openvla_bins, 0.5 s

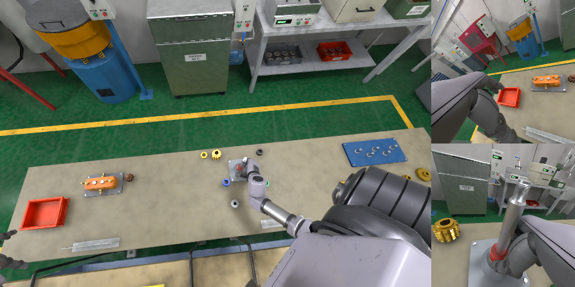R 143 130 966, -34 23 91, 45 -81 37, 32, tips 15 23 124, 23 70 126, 5 69 125, -12 43 56, -28 40 51. L -606 324 546, 0 41 91, 72 63 -29, 96, tips 15 12 123, 26 -105 124, 5 -106 125, -16 -106 122, -40 -102 103. Base. Camera 990, 0 -41 -91

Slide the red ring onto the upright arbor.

128 128 128 128 128 128 118 127 117 129 129 136 128 128 137 128 128 128 130 128 127 129 128 128 128 128 128 128 255 128 128 128 128 128 128 128 128 128 128 128 128 128 128 128 128 128 128
